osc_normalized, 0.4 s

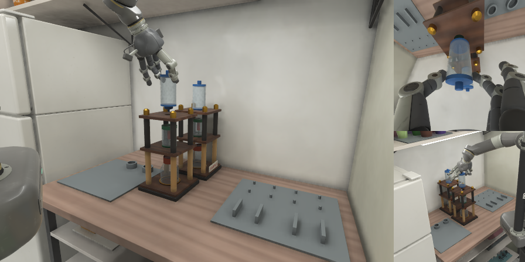R 567 322 438, 59 10 -80, -13 99 2, 54, tips 0 -40 175, 30 97 176, 0 37 178, -30 101 174. Base. Camera 187 -419 417, 56 80 -21, 82 -57 2

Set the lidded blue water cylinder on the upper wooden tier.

[0.005, -0.004, -0.043, 0.000, 0.000, 0.000, 0.49, 0.000, 0.000, 0.000, 0.000, 0.000, 0.000, 0.000, 0.000, 0.000, 0.000, 0.000, 0.000, 0.000, 0.000, 0.000]
